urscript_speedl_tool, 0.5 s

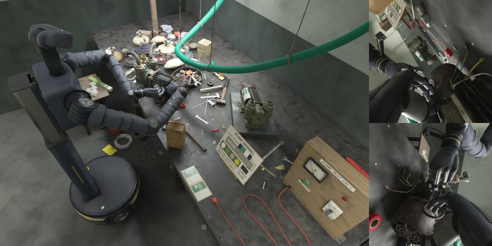R -59 1024 1251, 32 59 74, -92 0 39, 56, tips 15 11 124, 24 82 126, 7 82 125, -10 41 66, -22 39 60. L -166 1042 1288, 58 7 81, -81 -5 58, 13, tips 15 -27 124, 22 -59 125, 6 -51 123, -10 -43 55, -22 -42 51. Base. Camera 1932, 0 73 68, 100 0 0

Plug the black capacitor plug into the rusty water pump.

speedl(in_tool([-0.001, 0.006, 0.046, 0.00, 0.00, 0.00]), a=5) # right
rq_move(105) # right
set_thumb([0.000, 0.000, 0.000]) # right
set_index([0.000, 0.000, 0.000]) # right
set_middle([0.000, 0.000, 0.000]) # right
set_ring([0.000, 0.000, 0.000]) # right
set_little([0.000, 0.000, 0.000]) # right
speedl(in_tool([0.000, 0.000, 0.000, 0.00, 0.00, 0.00]), a=5) # left
rq_move(255) # left
set_thumb([-0.002, 0.000, 0.000]) # left
set_index([0.000, 0.000, 0.000]) # left
set_middle([-0.001, -0.001, 0.002]) # left
set_ring([0.000, 0.000, 0.000]) # left
set_little([0.000, 0.000, 0.000]) # left
set_base([0.000, 0.000, 0.000])
